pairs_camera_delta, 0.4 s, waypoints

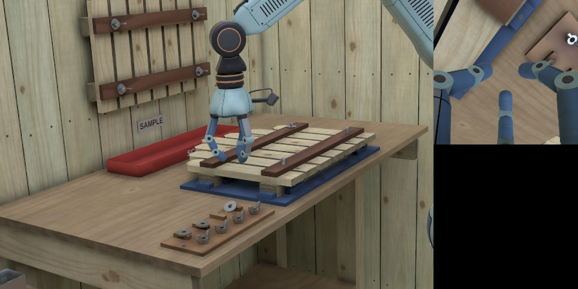R 40 21 1408, 7 97 24, -44 25 -86, 35, tips 0 -26 146, 22 13 146, -22 13 146. Base. Camera 467, -6 -97 -24

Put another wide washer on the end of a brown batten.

position x=-61 y=+54 z=-145 rotation rx=+0.3 ry=+7.4 rz=+2.0 grip=+1 thumb thumb_x=+0 thumb_y=+0 thumb_z=+0 index index_x=+0 index_y=+0 index_z=+0 middle middle_x=+0 middle_y=+0 middle_z=+0
